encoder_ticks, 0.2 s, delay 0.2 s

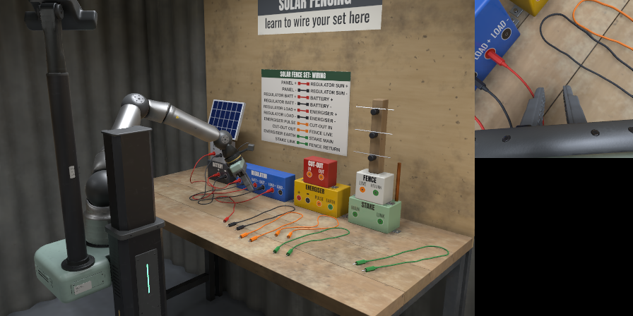R joints 44 53 -61 98 38 35 26, 14 -609 88, -36 -32 -87, -66 75 0, 25. Torso joints 485. Base. Camera -1193 587 630, 71 -66 -24, -68 -73 -1
2549,2647,1358,3160,2476,2444,2348,25,485,0,0,2048

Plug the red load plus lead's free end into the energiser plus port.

2465,2792,1188,3163,2483,2716,2802,25,485,0,0,2048
